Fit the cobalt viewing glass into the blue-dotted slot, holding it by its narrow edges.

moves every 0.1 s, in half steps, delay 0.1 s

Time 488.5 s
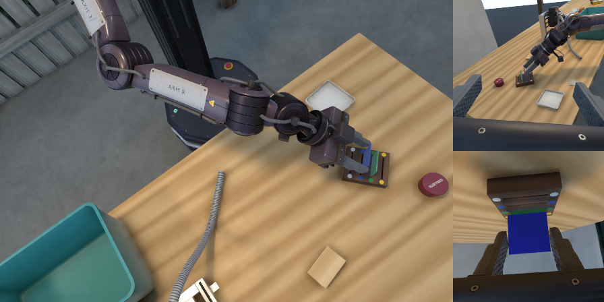C565 R553654309576561480526499597049e430614353 L574589415470521407410528535110e544595536

R496508501
R496504501
hold
hold
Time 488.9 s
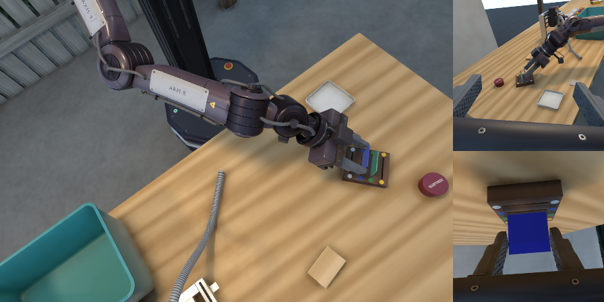C565 R553656309576561480526500597049e430615354 L574589415470521407410528535110e544595536

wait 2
R498500501
hold
R498502501501500497500
R496504501
R496504501
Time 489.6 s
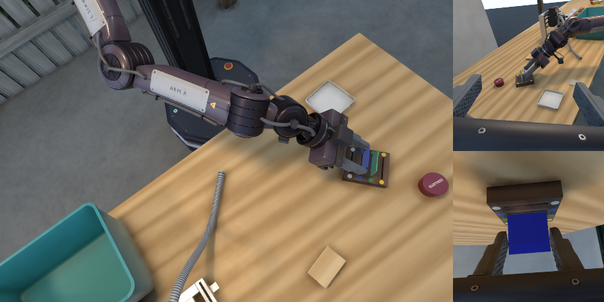C565 R554656309577561480526499597049e430615354 L574589415470521407410528535110e544595536

R496504501
R498506501
R498508501
R496506501
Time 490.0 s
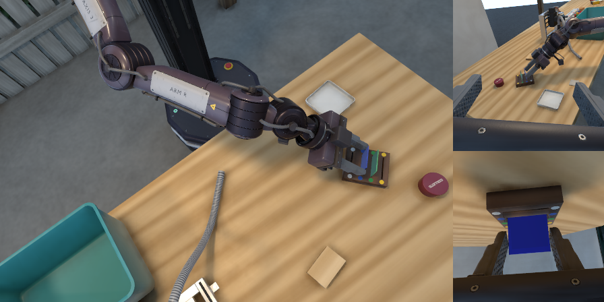C565 R553658309577561480526499597049e430616354 L574589415470521407410528535110e544595536

R496504500
R496504500
hold
hold
